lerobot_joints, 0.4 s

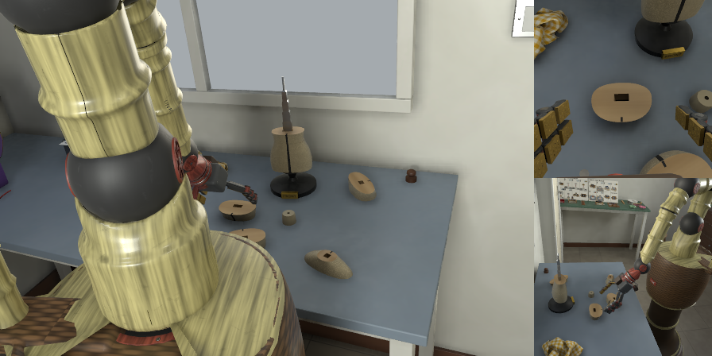R joints -15 -13 96 75 48 -22 -26, 567 62 78, 63 -12 -77, -18 -98 0, 127. Torso joints 300. Base. Camera -430 -268 692, 86 20 -48, 16 -98 -11
{"j1.pos": -14.6, "j2.pos": -13.4, "j3.pos": 95.5, "j4.pos": 75.5, "j5.pos": 47.6, "j6.pos": -21.7, "j7.pos": -26.0, "grip.pos": 96, "t1.pos": 300.3, "forward.pos": 0.0, "left.pos": 0.0, "turn_left.pos": 0.0}

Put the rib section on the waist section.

{"j1.pos": -14.3, "j2.pos": -2.5, "j3.pos": 94.1, "j4.pos": 66.9, "j5.pos": 49.7, "j6.pos": -22.8, "j7.pos": -26.1, "grip.pos": 96, "t1.pos": 300.3, "forward.pos": 0.1, "left.pos": -0.1, "turn_left.pos": 0.0}
